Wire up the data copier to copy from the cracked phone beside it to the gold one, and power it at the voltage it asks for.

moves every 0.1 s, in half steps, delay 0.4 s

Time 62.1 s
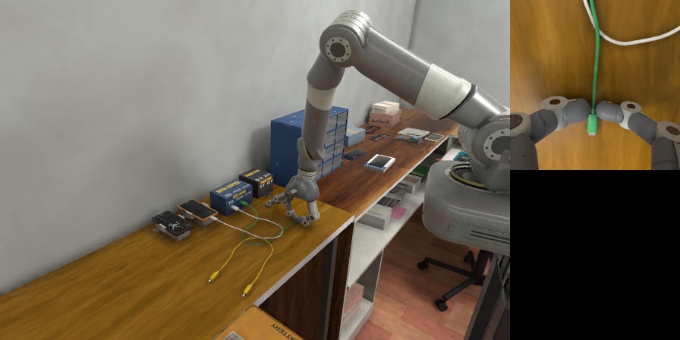C524 R535661501488599498430493571004t500483658i530625656m500510660r470624658e551507453

Rt500503498i500497503m500493497r500499500
Rt500504497i500494505m500492496r500496503
R500500500t500505497i500493506m500492495r500494505
R500496500i500492506m500491495r500496503
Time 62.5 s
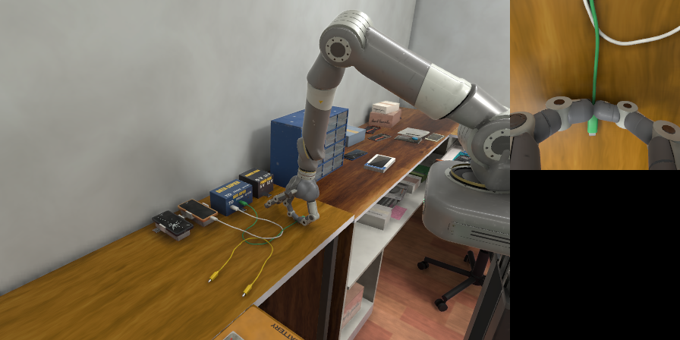C524 R535661501488599498430493571000t500487659i530625656m500508661r470624658e551507453

R500490500t500506496i500492506m500490494r500498502
R500480500i500492506r500498501
R500472500t500507496i500492505m500489493r500499501
R500466500i500492505m500488493r500497502
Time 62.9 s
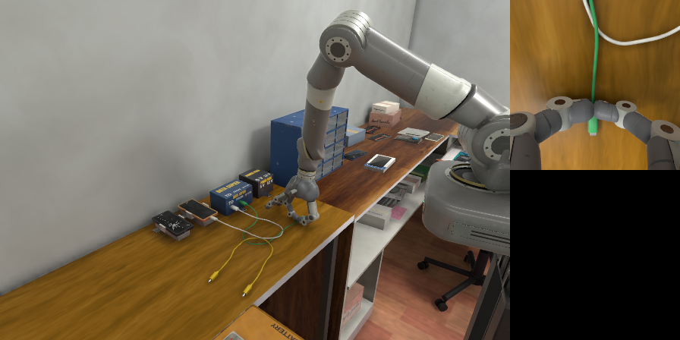C524 R535661501488599498430493571000t500487658i530620661m500507661r470616664e551507453

R500466500t500508495i500492505r500494504
R500478500i500492505r500495503
Ri500492505r500496503
R500498500i500492504r500496502
